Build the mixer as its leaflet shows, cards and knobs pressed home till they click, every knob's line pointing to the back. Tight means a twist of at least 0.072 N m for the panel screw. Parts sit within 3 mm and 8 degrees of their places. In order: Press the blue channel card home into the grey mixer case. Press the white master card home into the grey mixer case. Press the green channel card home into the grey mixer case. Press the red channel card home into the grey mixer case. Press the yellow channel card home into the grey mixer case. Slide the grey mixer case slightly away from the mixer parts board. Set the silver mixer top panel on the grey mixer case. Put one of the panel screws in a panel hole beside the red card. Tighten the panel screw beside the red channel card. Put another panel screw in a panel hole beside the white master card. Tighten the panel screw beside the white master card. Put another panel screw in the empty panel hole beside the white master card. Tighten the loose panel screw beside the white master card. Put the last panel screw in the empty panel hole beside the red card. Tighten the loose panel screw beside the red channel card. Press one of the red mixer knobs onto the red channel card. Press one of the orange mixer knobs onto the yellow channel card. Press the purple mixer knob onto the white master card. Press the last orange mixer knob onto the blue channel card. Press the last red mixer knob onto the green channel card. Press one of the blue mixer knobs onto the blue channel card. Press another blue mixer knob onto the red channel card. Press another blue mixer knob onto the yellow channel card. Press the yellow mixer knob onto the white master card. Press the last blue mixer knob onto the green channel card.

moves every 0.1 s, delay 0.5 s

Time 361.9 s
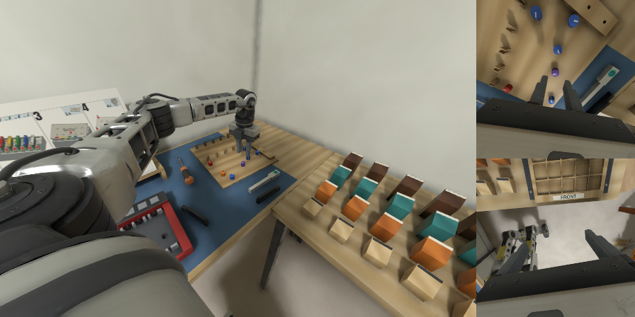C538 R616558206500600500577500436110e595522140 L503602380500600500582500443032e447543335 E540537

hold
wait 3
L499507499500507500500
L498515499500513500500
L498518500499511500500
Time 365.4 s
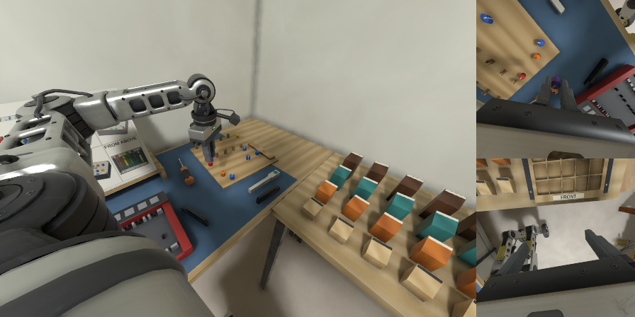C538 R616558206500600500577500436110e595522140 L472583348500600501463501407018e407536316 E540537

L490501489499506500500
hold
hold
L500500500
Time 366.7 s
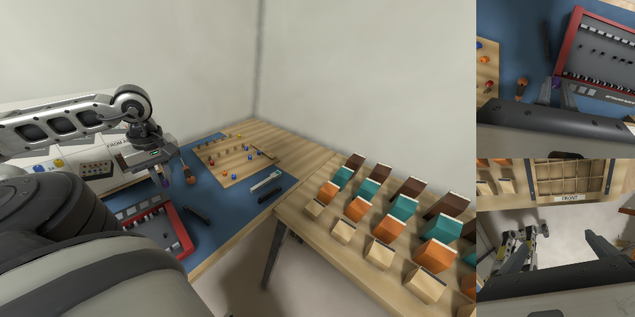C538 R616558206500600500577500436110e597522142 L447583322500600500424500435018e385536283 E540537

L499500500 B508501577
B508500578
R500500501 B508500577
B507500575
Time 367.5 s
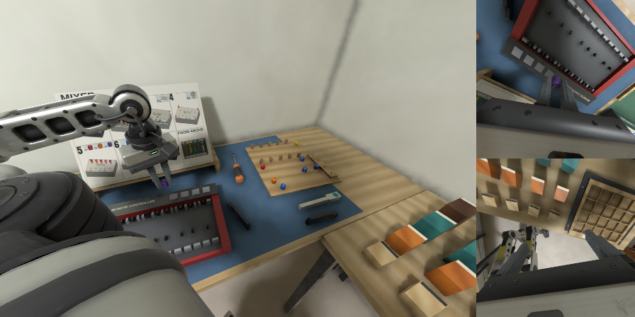C538 R616558207500600500577500436110e599523144 L446583321500600500424500435018e384536281 E540537

L501500500 B503500532
B502500520
R500500499 B501500508
L501500500
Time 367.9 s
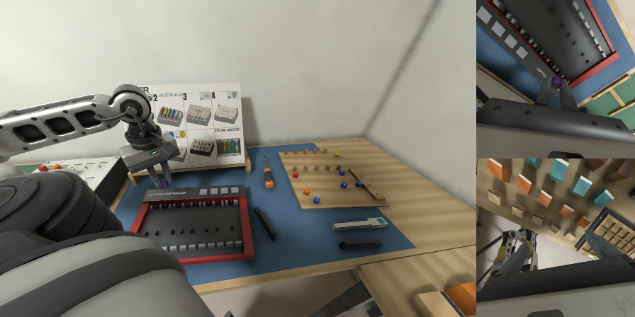C538 R616558207500600500577500436110e598523143 L447583321500600500424500435018e384536282 E540537

hold
hold
hold
L488500502
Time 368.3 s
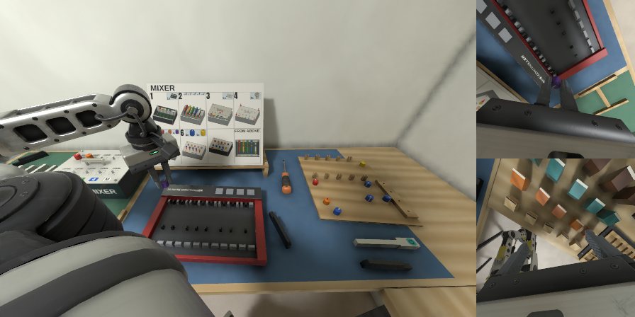C538 R616558207500600500577500436110e596523140 L447583321500600500424500435018e385536284 E540537

L473500504
L456500507
L444500510e493503460
L438500514e495503466
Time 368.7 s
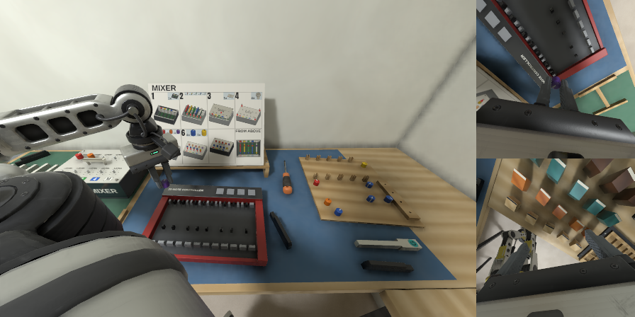C538 R616558206500600500577500436110e596522140 L447583322500600500424500435018e386536284 E540537

L437500519e498502478
L440500527e500500496
L444500534500501501500e501499511
L450500543e502497525
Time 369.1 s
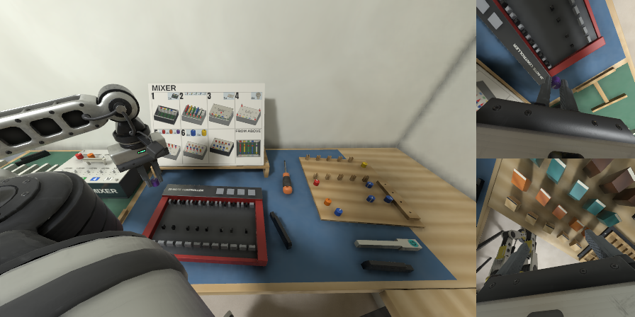C538 R616558206500600500577500436110e596522140 L433583324501600500424501435018e382537271 E540537

L458500550e506496538
L472501556e510497548
L485501556e515498552
L494501545
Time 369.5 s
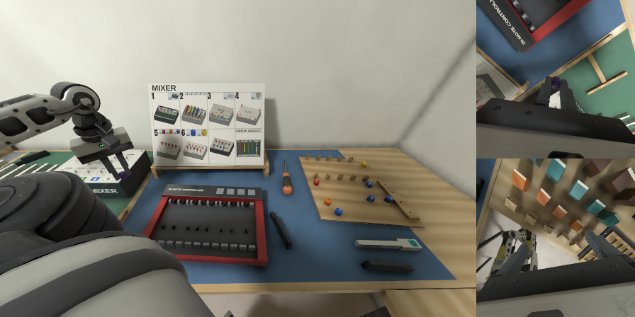C538 R616558207500600500577500436110e596522140 L407583333501600500424501435018e382537267 E540537

L499500531
L501500517
hold
hold
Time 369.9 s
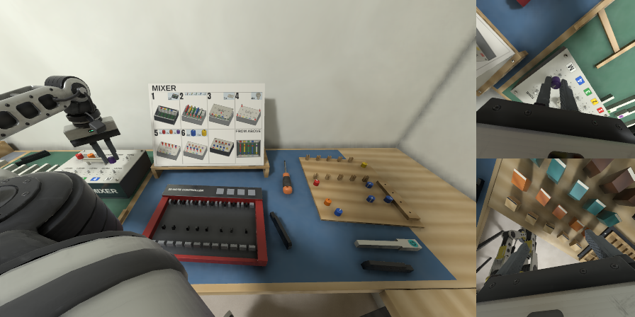C538 R616558206500600500577500436110e596522140 L391584354501600499424500435018e386536286 E540537

hold
L501500500
hold
L501500500
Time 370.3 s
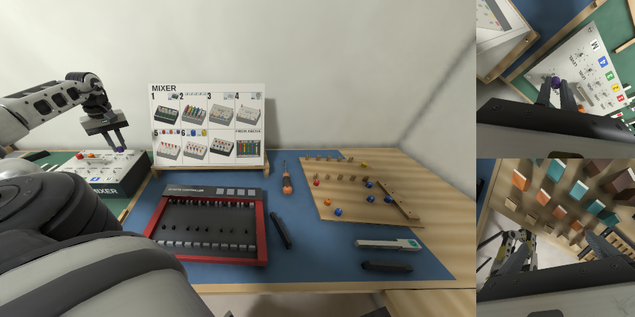C538 R616558206500600500577500436110e596522140 L390584365500600500424500435018e389536293 E540537

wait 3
L500511502500501500500
L500520503500502500500
L500523503
L500519501
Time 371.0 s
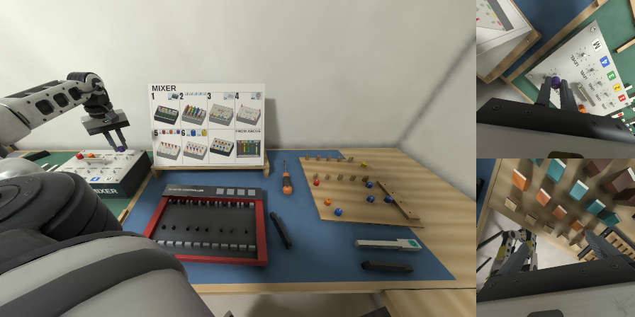C538 R616558206500600500577500436110e596522140 L391584365500600500424500435018e389536293 E540537

L500517500
L500516500
L500514500
hold
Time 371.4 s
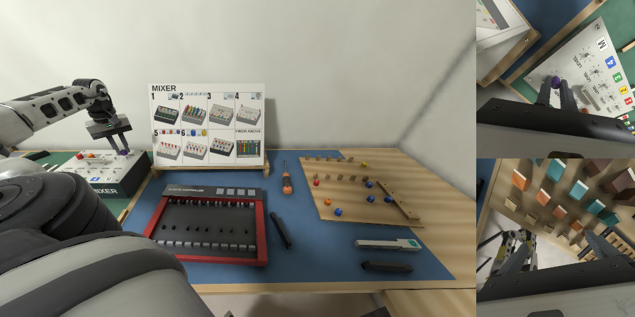C538 R616558206500600500577500436110e596522140 L391590366500600500422500437018e390536294 E540537

hold
L500512500499501500500
hold
L500511500
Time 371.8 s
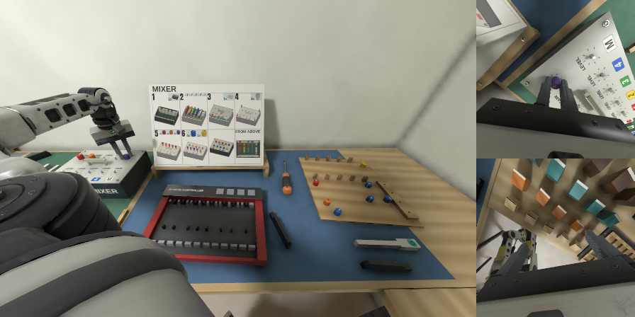C537 R616559207500600500577500436110e595523141 L390593367500600501423501437018e389536295 E540537

L500505500
L500499500
L500498500
L500498500500500500511
hold
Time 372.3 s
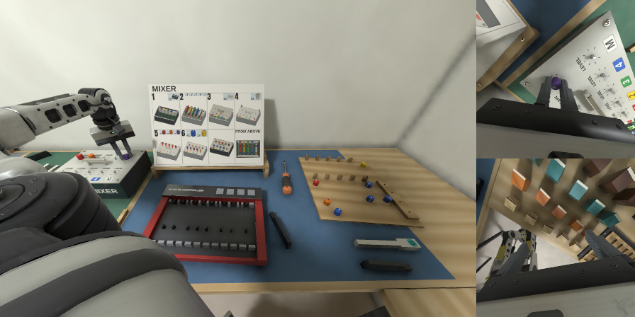C537 R616558207500600500577500436110e595523141 L390594367500600501422500437018e389536295 E540537

hold
L500499500
L500498500
L500487499
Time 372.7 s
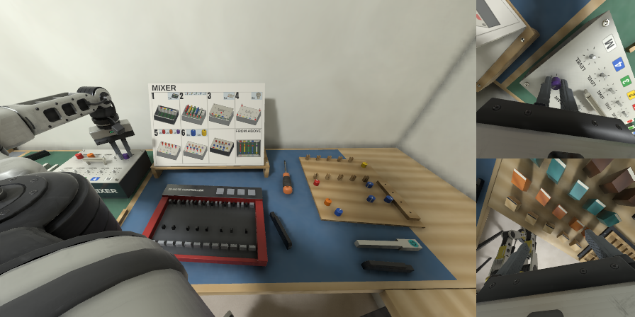C538 R616558206500600500577500436110e596522140 L391593366500600500422500437018e389535294 E540537

L500477494e497502495
L501481472500500500503e488504474
L505491449500499500500
L518497441500495500500
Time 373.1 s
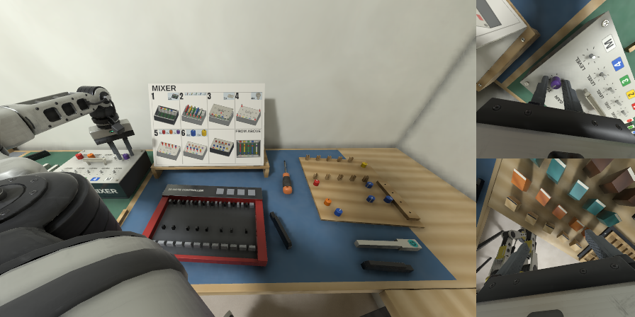C538 R616558206500600500577500436110e596522140 L391593366500600500422500437029e389535294 E540537

L535500445499492499500e489500455
L550501454499489499500e495503469
L558501462499486499500e498503484
L563500469499484500500e499501499
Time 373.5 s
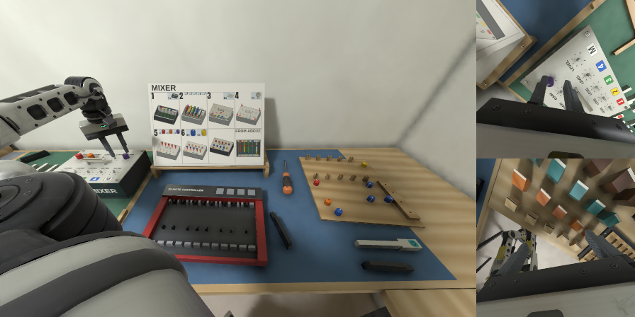C538 R616558206500600500577500436110e596523140 L392585355499600500422500437032e385536283 E540537

L566500474499482500500e502500513
L568501481500481499500e505499529
L570501488500479499500e510498544
L571501495499478499500e517498558
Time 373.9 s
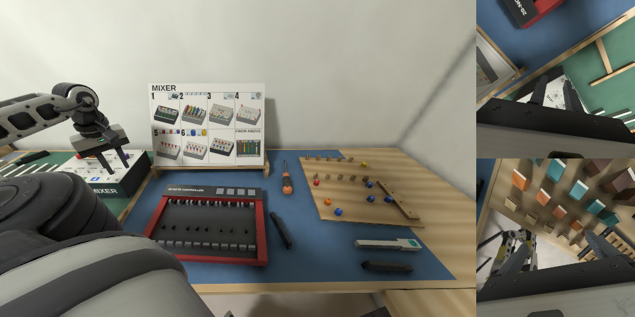C538 R616558206500600500577500436110e596523140 L410585335500600500433500426032e382537269 E540537

L571501499499477499500e527498566
L571501500500477499500e536499568
L571500501500477499500
L570500501500476499500
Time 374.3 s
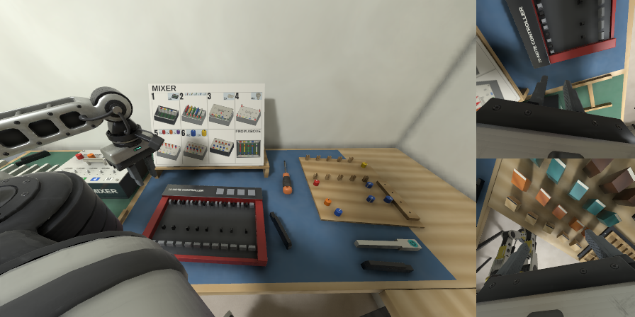C538 R616558206500600500577500436110e596522140 L435585327499600501452500412032e383536275 E540537

L570500501500476499500
L570500501500477499500
L570500502500477500500
L570501502500476500500e570500530
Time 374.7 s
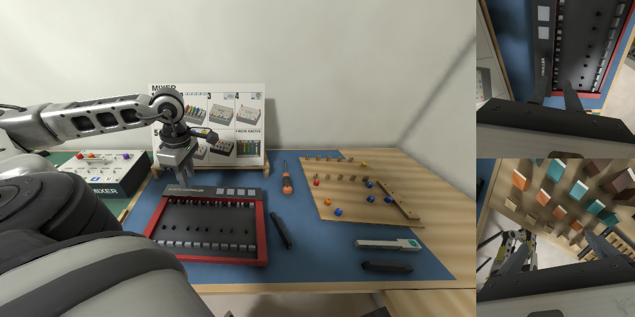C538 R616558206500600500577500436110e596522140 L468585327499600500488500401032e399536309 E540537

L570501502501476499500e569496519
L570500502501477499500e568497513
L570499502500477499500
L569500502500476499500
